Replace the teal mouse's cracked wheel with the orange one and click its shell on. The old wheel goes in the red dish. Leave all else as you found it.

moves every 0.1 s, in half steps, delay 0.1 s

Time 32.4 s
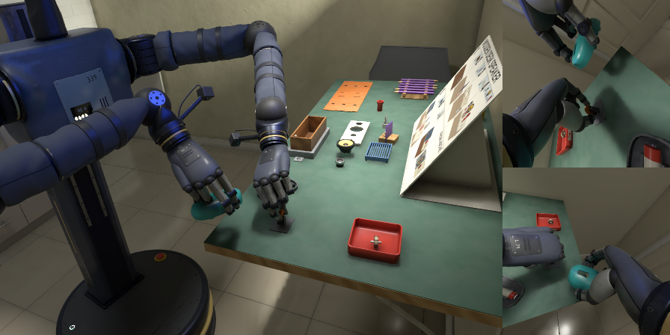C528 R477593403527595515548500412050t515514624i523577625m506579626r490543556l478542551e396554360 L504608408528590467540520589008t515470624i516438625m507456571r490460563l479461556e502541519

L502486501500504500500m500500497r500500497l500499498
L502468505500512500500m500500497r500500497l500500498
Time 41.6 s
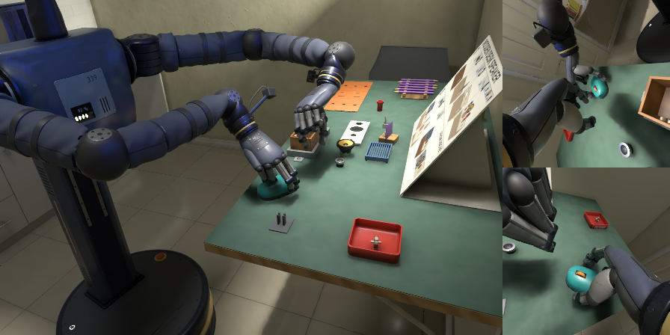C528 R508608442526596513548499412067t516506624i524587625m507588625r490541561l478540557e427562399 L529592457507591460587514547018t515476624i515430625m506456574r490460566l478461559e499549543

R447426489r500500502l501500501e489444456
R433436491r500500502l501500501e485436454
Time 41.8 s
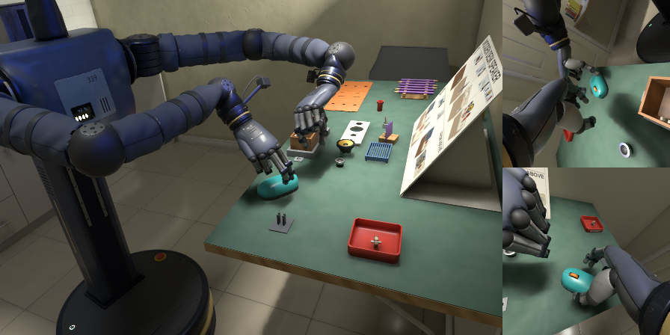C528 R504600441527596513548498412067t516506624i524587625m507588625r490541563l478540558e426557396 L529593457507591460587514547018t515476624i515430625m506456574r490460566l478461559e499548543

R432452492r500500502e484438461
R442468495e485450468
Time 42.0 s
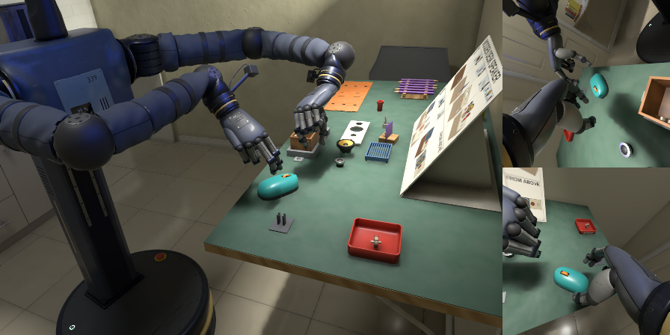C528 R497592440527595513548498412067t516506624i524587625m507588625r490541564l479540559e425550390 L529592457507591460587514547018t515476624i515430625m506456574r490460566l478461559e499548543

R459480497r500499501l500500501e488462480 Le500496500
R474486498e491470487
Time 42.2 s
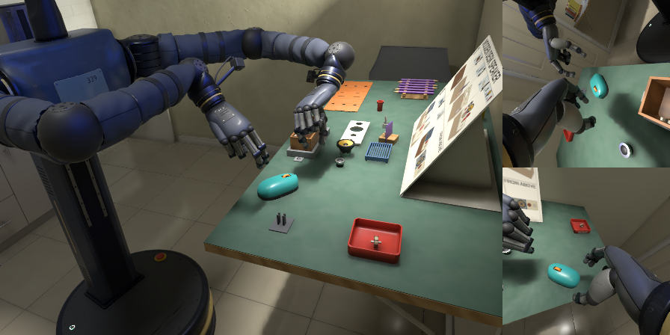C528 R491589439527595513548498412067t516506624i524587625m507588625r490541565l479540559e423545387 L529592457507591460587514547018t515476624i515430625m506456574r490460566l478461559e499548543

R487494500
R496498500
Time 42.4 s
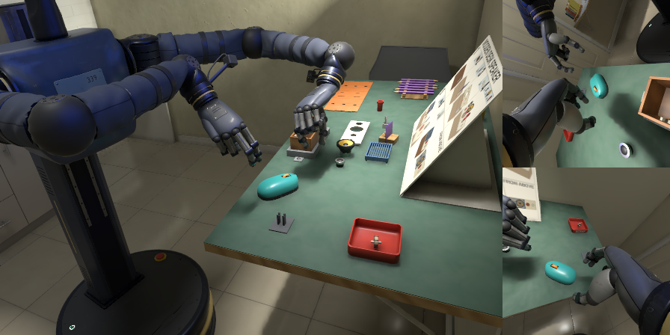C528 R487587439527595513548498412067t516506624i524587625m507588625r490540566l478539560e422541385 L529593457507591460587514547018t515476624i515430625m506456574r490460566l478461559e499547543

hold
R498500499
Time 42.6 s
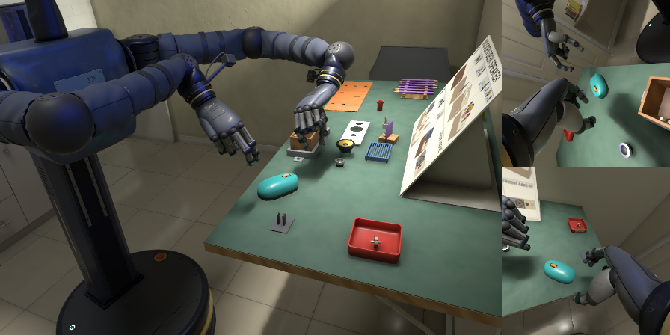C528 R487587439527596513548498412067t516506624i524587625m507588625r490540566l478539560e422541385 L529593457507591460587514547018t515476624i515430625m506456574r490460566l478461559e499547543

hold
hold
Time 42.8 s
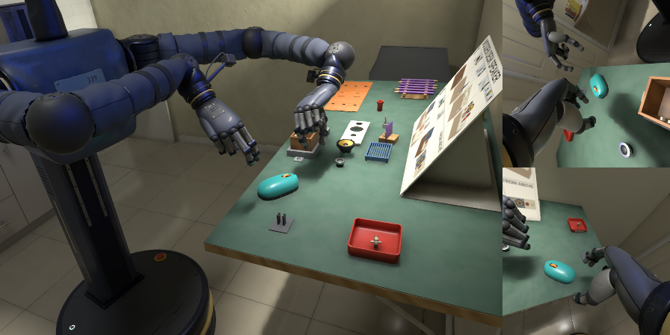C528 R487587439526596513548499412067t516506624i524587625m507588625r490540566l478540560e422541385 L529592457507591460587514547018t515476624i515430625m506456574r490460566l478461559e499547543

hold
hold
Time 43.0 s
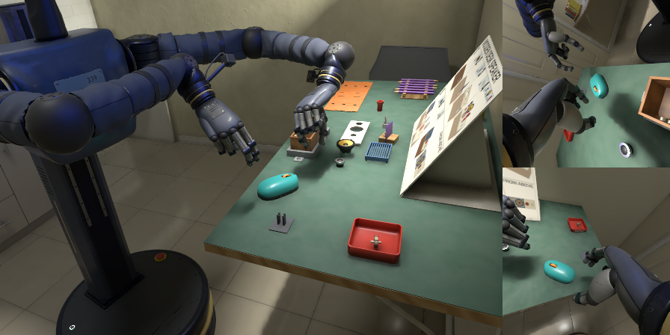C528 R487587439526596513548499412067t516506624i524587625m507588625r490540566l478540560e422541385 L529592457507591460587514547018t515476624i515430625m506456574r490460566l478461559e499547543

hold
hold
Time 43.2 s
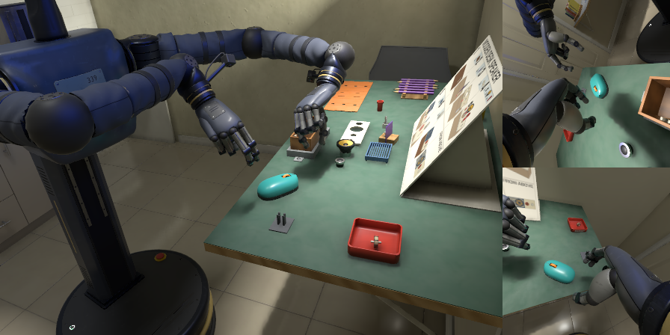C528 R487587439526596513548499412067t516506624i524587625m507588625r490540566l478540560e422541385 L529592457507591460587514547018t515476624i515430625m506456574r490460566l478461559e499547543

hold
hold
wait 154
done
